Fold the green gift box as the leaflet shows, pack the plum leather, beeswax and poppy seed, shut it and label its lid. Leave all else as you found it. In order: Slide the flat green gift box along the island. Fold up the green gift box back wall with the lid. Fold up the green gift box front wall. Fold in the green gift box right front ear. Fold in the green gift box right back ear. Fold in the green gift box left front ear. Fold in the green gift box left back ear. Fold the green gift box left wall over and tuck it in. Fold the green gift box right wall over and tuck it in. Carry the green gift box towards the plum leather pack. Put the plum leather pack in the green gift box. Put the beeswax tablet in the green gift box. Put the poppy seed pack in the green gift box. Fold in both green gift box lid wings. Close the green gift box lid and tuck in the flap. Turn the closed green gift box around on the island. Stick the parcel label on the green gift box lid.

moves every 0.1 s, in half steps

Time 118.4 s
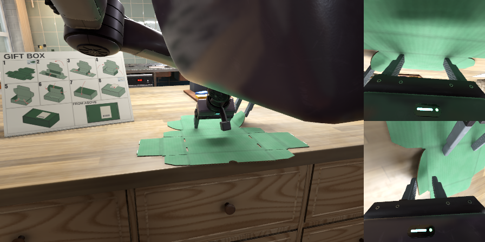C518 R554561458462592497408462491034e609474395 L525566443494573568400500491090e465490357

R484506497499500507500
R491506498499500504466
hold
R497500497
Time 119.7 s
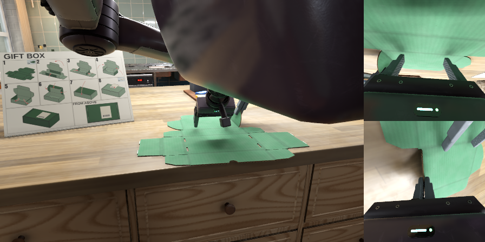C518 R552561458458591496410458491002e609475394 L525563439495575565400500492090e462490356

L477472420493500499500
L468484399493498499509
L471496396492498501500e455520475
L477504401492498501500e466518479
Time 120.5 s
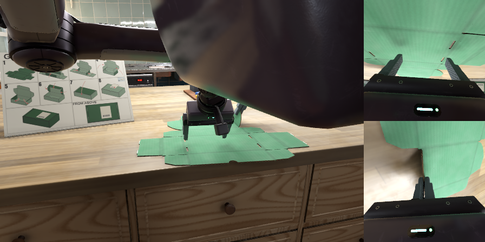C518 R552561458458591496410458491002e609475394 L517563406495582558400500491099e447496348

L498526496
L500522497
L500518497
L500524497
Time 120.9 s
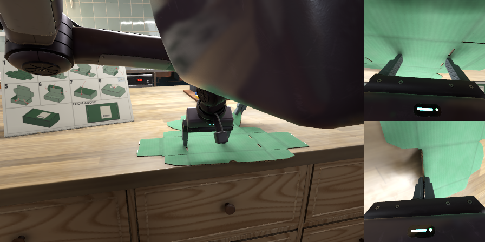C518 R552561458458591496410458491002e609475394 L517566406495581558400500491099e447497347

R500502497500500497500 L500526497
R500502497500500500500 L500528497
R501496496505498510500
R504490493513496522500
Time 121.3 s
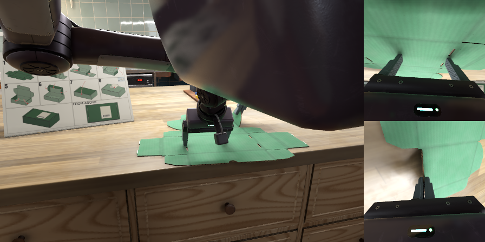C518 R552561458456590499411456490002e611476393 L517566406495580559400500491099e447497347

R505480491520494533500 L500528497
R506472490523492541500
R506470487525490542500
R506468484529488540500
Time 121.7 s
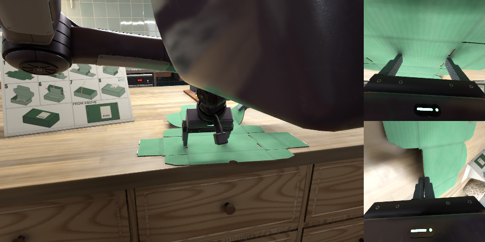C518 R553557457435576510424438479002e630480383 L517566406495580559400500491099e446497347

R504466480530486539500
R504466477531484537500
R502466476531480537500
R502466473533478536500
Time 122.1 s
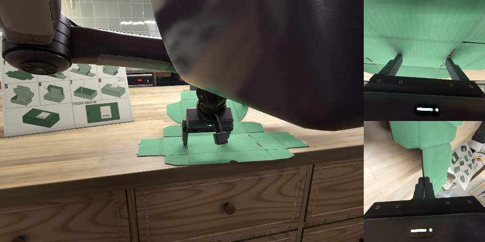C518 R555550453414547518450427454002e640483373 L517566406495580559400500492099e446497347

R502466470534478531500
R503468466536476528500
R501470464538474527500
R503472463536474526500
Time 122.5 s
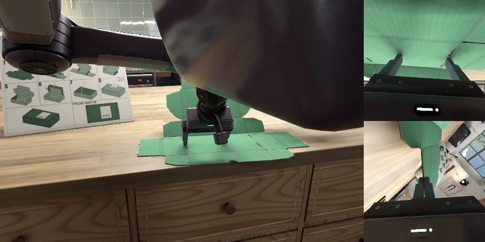C518 R557543448403522514475436428002e642486368 L517566406495580559400500491099e446497347

R503474460539472522500
R502476457541472519500
R501478453541472517500
R500480450542472515500
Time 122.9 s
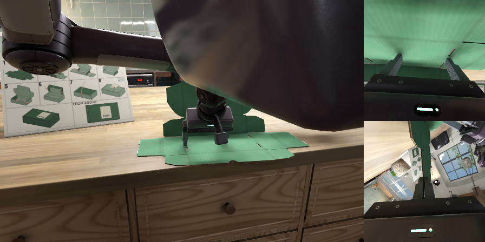C518 R558538439400504501498460409002e642489367 L517566406495580559400500491099e446497347

R500484450543472511500
R500488448545472509500
R500492445544472506500
R500496442544474504500
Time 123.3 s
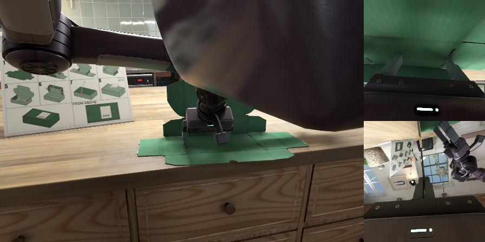C518 R559536429401499483517494402002e642487368 L517566406495580559400500491099e446497347

R499502439546476502500
R499506436547478501500
R499514436547482501500
R499520436545486499500e506454505
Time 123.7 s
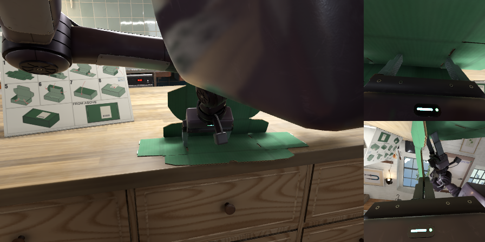C518 R560538417404506471529530409002e644479369 L517566406495580559400500491099e446497347

R498522443538490498500e502458507
R498520456530492499500e503472503
R495514472514494499500
R495506485
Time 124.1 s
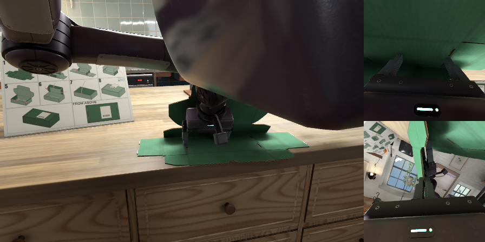C518 R561542409405513470532552421002e645473369 L517566406495580559400500491099e446497347

hold
hold
R492492506483498499511
R492482522467500498523
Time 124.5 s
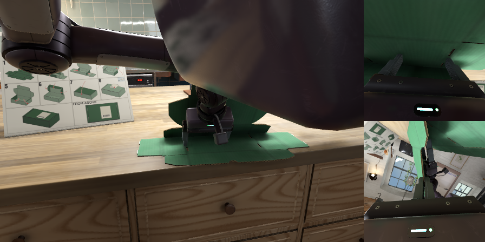C518 R561541410406512470532549419002e645473369 L517566406495580559400500491099e446497347

R490478536457504498500
R489478543450506497528
R490482549447508497500
R494486556447512497516 L500530497493498499500
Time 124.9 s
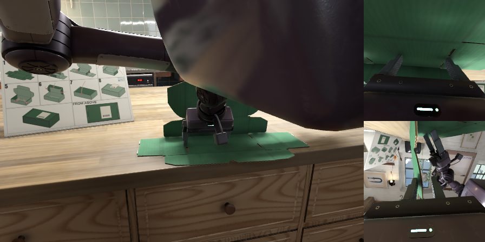C518 R560537419404504471529518406030e643481370 L517566406495580559400500491099e446497347

R500494555451516495500 L500530497488498498500
R510498553456518496504 L500530497483498499500
R532502551461516496500 L500530497476498498500
R553504543467514493500 L500532497471500497500
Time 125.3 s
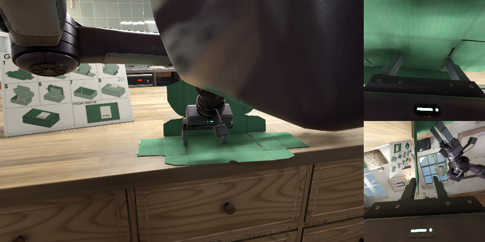C518 R563536431402499483517485403038e641488369 L517566406495586551400500491099e449498348

R542506512484508479500 L500532497471500497500
R521510476503502463500 L500532494471498497500
R511512444514500456500e543410468 L500532494471498497500e528496513
R514518419516500453503 L500532494471498497500e527486518
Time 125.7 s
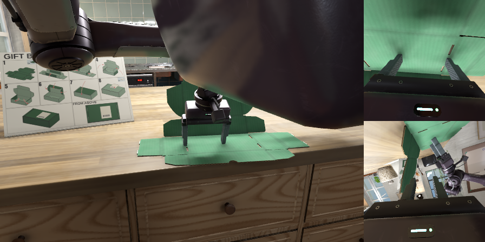C518 R569538425404525487508480402038e648475365 L517567406497595531400500491099e453496351

R510522414516498451500 L500532494473498498500e526480519
R502524423514496449500 L500532494473498498500e527480518
R488528431514496449500 L500532494476498498500e527484515
R475528437516496451510 L500530494481500497500e523494510
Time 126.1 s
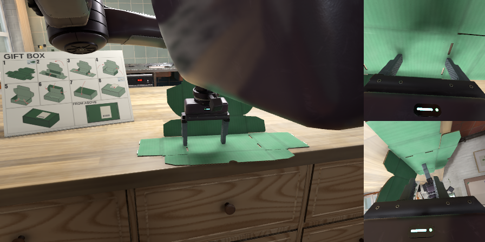C518 R569544409420560491503490401047e655467353 L517567406499599513400500491099e458489355

R464530440516496451500 L500530494490500499500e513500503
R457530442514498449509
R453532444514498449500
R450532447515498452503
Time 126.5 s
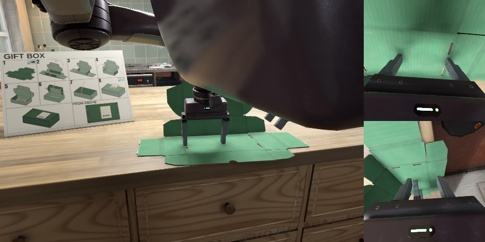C518 R560551396448586498504500400060e654467355 L517567406499599511400500491099e460488356

R446534449515498452500
R444532449516498451500
R445528456515498455500
R450526463514498459500
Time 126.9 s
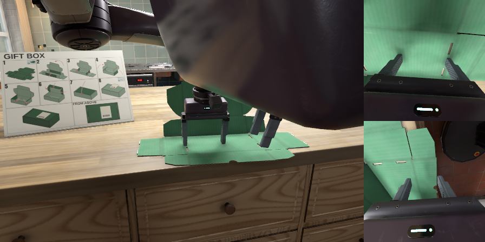C518 R548558385480598508507510401060e636470379 L517567406499599511400500491099e460488356

R459528471511498465500
R475530484509500474500e380506563
R490532494506500481500e419496539
R499528502e462494517
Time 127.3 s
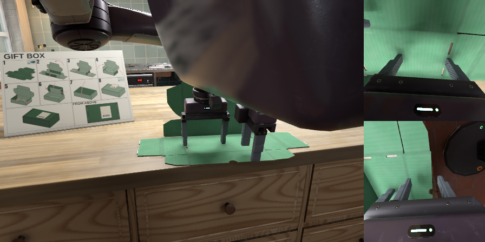C518 R543564382498599514510514402060e611472394 L517567406499599511400500491099e460488357

R502520504e486494504
R503510503500500500500e497500500
hold
hold
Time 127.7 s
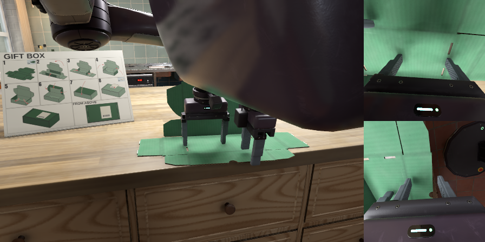C518 R544566383498599514510514402060e610472395 L517567406499599511400500491099e460488357

hold
hold
hold
R500502503
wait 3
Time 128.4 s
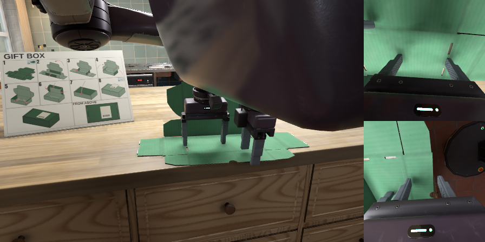C518 R544566383498599514510514402060e610472394 L517567406499599511400500491099e460488357

R499508504506500500500
R498514509510500501500
R497510510
R498504512
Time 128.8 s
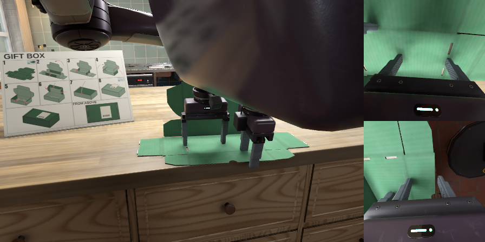C518 R543568385498598519510519402060e609473395 L517567406499599511400500491099e460488357

R498502512
R499500510
R499498507
R499496510
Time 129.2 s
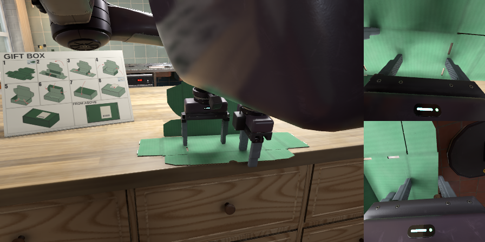C518 R543568386498598518510518402060e609473395 L517567406499599511400500491099e460488357

R499492510
R499488510
R499486510
R499484510
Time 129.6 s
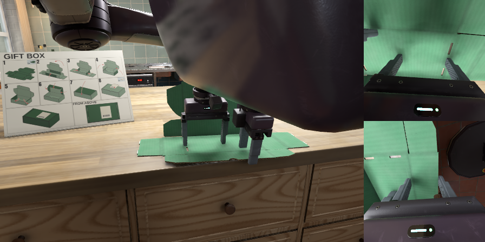C518 R543567386498598518510518402061e610472395 L517567406499599511400500491099e460488356

R500482513e499480502
R498480514e497474503
R497480516e497474503 L499530492498500499500
R496478517504502501495e500474500
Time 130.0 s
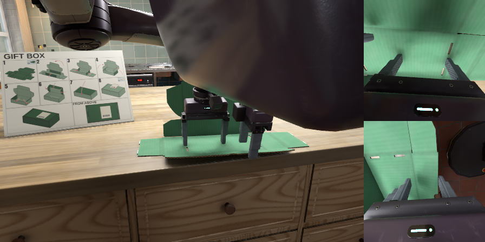C518 R543563387498598517510518402061e609467395 L517567406499599512400500490099e460488356

R497472519508500506500e517478496 Le501514496
R496468520510498513484e537482487
R497472519510496522500
R496474523509496526479
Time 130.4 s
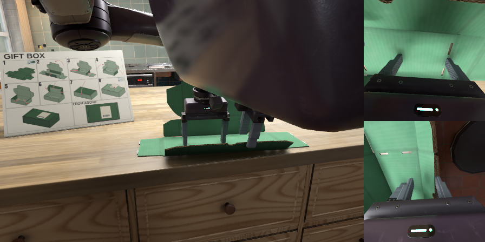C518 R543557390489597522510523403046e617464392 L517567406499599512400500490099e460488357

R499484526500496524500
R498488530489496522494
R497492537482496521500
R496494544482496521500
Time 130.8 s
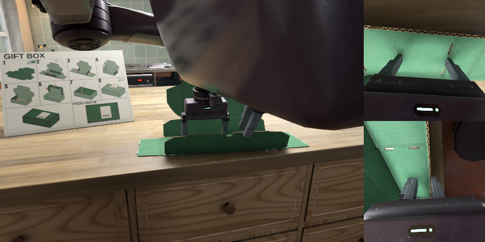C518 R542555395472595514509518402030e632465383 L517567406499599511400500490099e460488356

R497500547486496520500
R497506547490498515500
R496512541494500508500
R497514534496500505500
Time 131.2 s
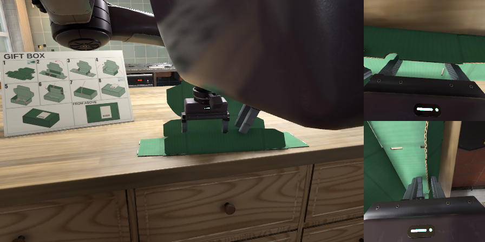C518 R541556404461592504510509401030e635466380 L517567406499599511400500490099e460488356

R497508521
R498502512
hold
hold
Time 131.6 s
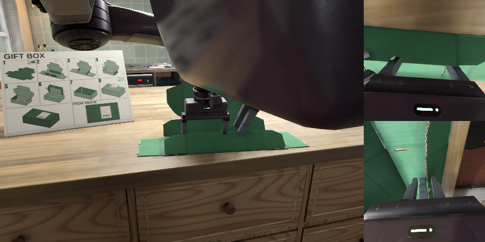C518 R541557406460592503510508401030e634467381 L517567406499599511400500490099e460488356

R503492490501500498500
R510484477500502497492
R519476456495506496500
R528472442493514496479e531488473
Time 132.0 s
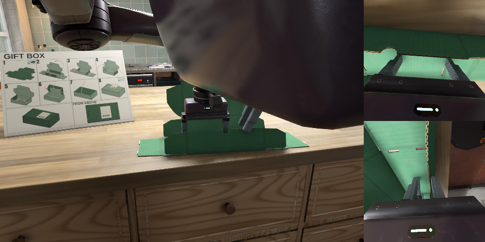C518 R544553399462593503507506400030e637466378 L517567406499599511400500490099e460488356

R539474433488522495500e536490465
R546480431485530495470e542498454
R555492436483534496500e545504444
R561508447483534496500e545506438
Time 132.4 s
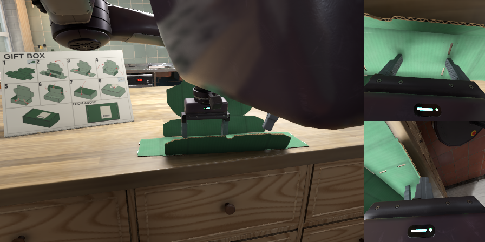C518 R555550385465594501483495402000e647465367 L517567406499599511400500490099e460488356

R563532467483532496500e533508446
R559550487483532496500
R548558509484534494500
R537554524485534495500
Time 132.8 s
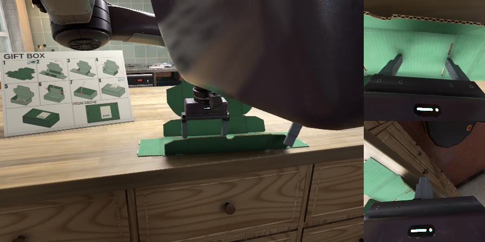C518 R567561384469595498459484410000e652467359 L517567406499599511400500490099e460488356

R521532537487532497500
R509508542488532498500
R498492543489532501500
R491486542489532501500
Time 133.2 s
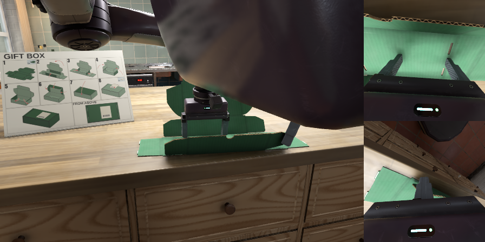C518 R569563391468595496441477423000e651467361 L517567406499599511400500490099e460488356

R487482539489532504500
R481482534489530507500
R477484527488530508500
R473486522488530508500
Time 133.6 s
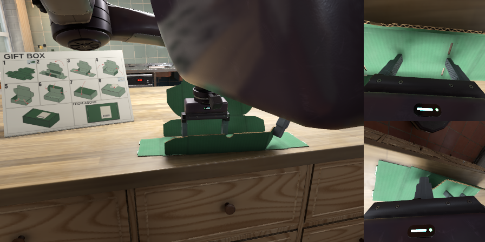C518 R565559399463593496424467444000e649467365 L517567406499599511400500490099e460488356

R470488517487530510500
R465492510487530510500
R464496506487530510500e492496512
R464498499484530510500
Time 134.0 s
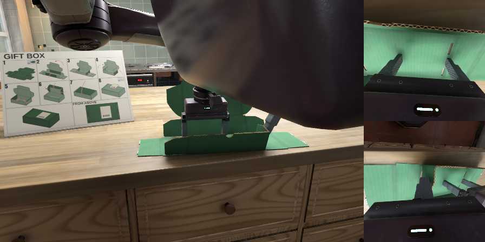C518 R558557401456589495416457467000e647467367 L517567406499599511400500490099e460488356

R467500495485528508500
R468502491486528507500
R469504487488524505500
R472508481489516504500
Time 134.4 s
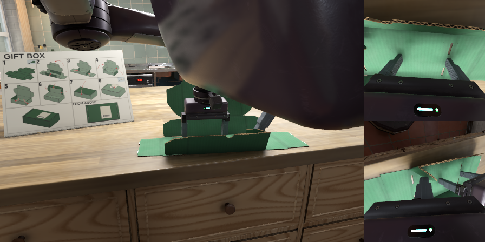C518 R552558400451587495414451487000e646468369 L517567406499599511400500490099e460488356

R477510478493508502500
R483508480
R492506488
R497502495
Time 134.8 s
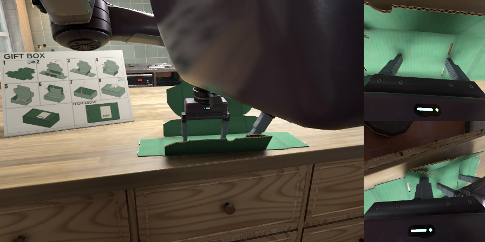C518 R548560396450587494414450491000e644469370 L517567406499599511400500490099e460488356

hold
hold
R512492510
R526482522
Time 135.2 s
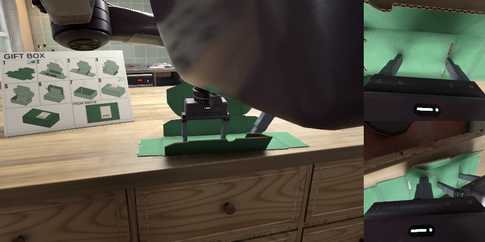C518 R550558397450586494414450491000e645469370 L517567406499599511400500490099e460488356

R541478529
R550482537502502501500
R550504553
R547526569499500504500
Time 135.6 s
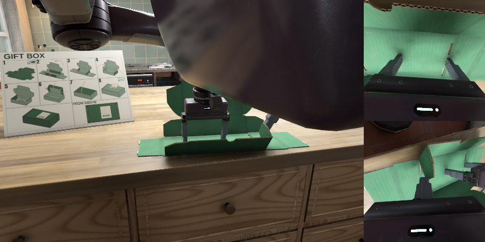C518 R561557407449586495415449491000e648468365 L517567406499599512400500490099e460488356

R547532577499498507500
R552528578499500507500
R549520578499500507500e478500529
R540512579500500506500
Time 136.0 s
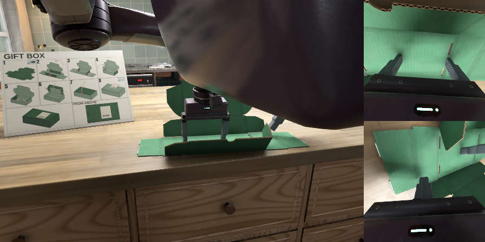C518 R572563425444583494418444491000e645469370 L517567406499599511400500490099e460488356

R516504580502500507500
R490502570501500508500
R466500542502500507500
R455498504505502504500
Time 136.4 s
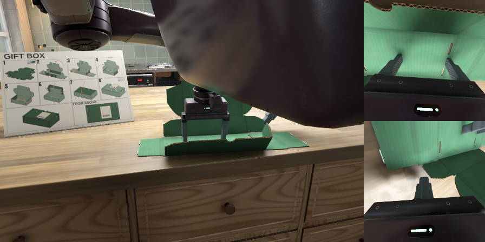C518 R568563437439579494421439491000e637470378 L517567406499599511400500490099e460488356

R470490464516502500500
R487480439524502497500
R481474436529502493500
R461474451533502492500
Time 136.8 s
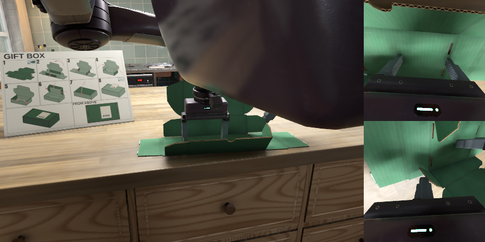C518 R564560427442581508419443483000e646469368 L517567406499599511400500490099e460488356

R442480469533502492500
R433490480531502495500
R434502497524502497500e479506527
R441512510516500500500e472504539
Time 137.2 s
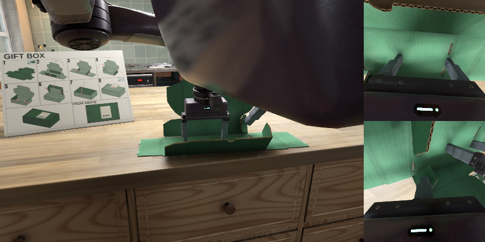C518 R551557422446579527416453472000e647470367 L517567406499599511400500490099e460488356

R459514517e474508533
R477512515
R491506508500500500500
hold
